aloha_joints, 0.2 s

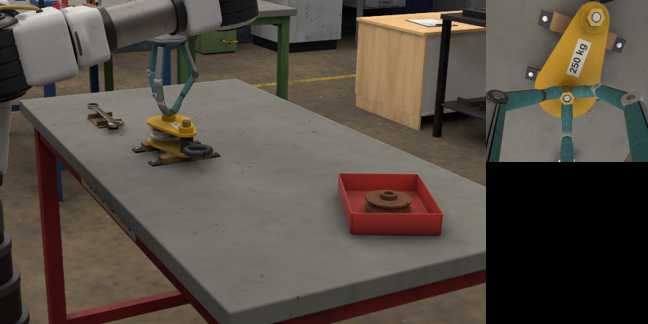R joints 107 -6 -90 80 -79 91 90, 415 229 90, 0 0 -100, -100 6 0, 11, tips 0 -12 199, 10 7 199, -11 6 199. Torso joints 261. Base. Camera 35 -1388 516, 31 90 -31, 95 -32 1
[1.876, -0.112, -1.562, 1.402, -1.385, 1.591, 1.576, 0.07, 0.000, -0.012, 0.199, 0.010, 0.007, 0.199, -0.011, 0.006, 0.199, 0.261, 0.000, 0.000, 0.000]

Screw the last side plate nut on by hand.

[1.901, -0.112, -1.591, 1.402, -1.354, 1.562, 2.189, 0.07, 0.000, 0.007, 0.192, -0.014, -0.007, 0.187, 0.013, -0.009, 0.188, 0.261, 0.000, 0.000, 0.000]
